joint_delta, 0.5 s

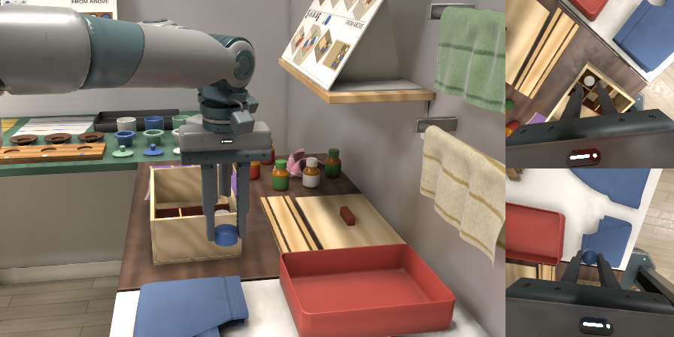R joints 122 60 -125 103 -76 81 -52, 571 -420 164, 0 0 -100, -100 1 0, 36. L joints 94 -10 -91 69 94 -90 34, 588 -191 127, 0 0 -100, -71 -71 0, 33. Torso joints 625. Base. Camera 476 -1122 532, 18 92 -35, 98 -19 0

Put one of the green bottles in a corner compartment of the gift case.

R500500500500500500500494 L507588488579475526595505 B500500500
